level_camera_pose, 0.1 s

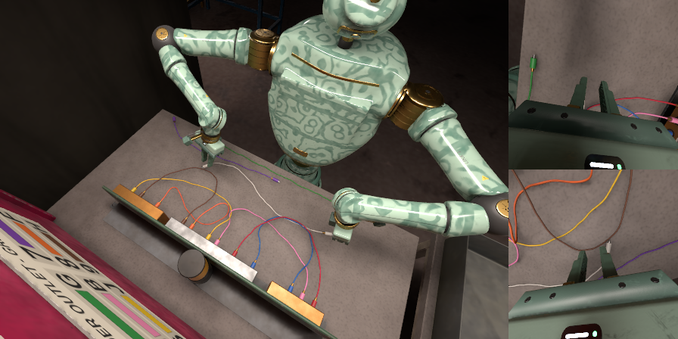R -155 755 494, -19 96 -19, -72 -1 70, 24. L 319 753 212, 23 97 -10, -43 1 -90, 24. Base. Camera 842, 3 85 52, 100 -4 0
R461689374481596481428499570024 L580688303523597490457501410024 B500500500

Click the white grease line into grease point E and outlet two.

R461689374481596481428500570024 B489478500
